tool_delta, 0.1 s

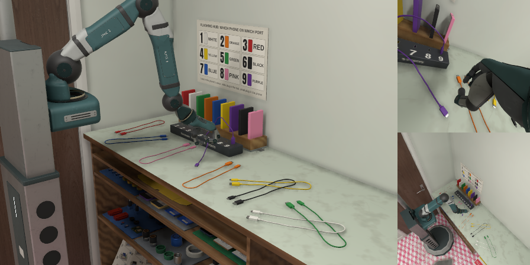R 24 648 1782, 5 98 18, 100 -7 5, 8, tips 17 31 106, 18 63 108, 7 44 74. Base. Camera 732, 0 32 95, 100 1 0

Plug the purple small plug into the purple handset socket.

R474473525499508515500t500501500i500500500m500500500 B500500500
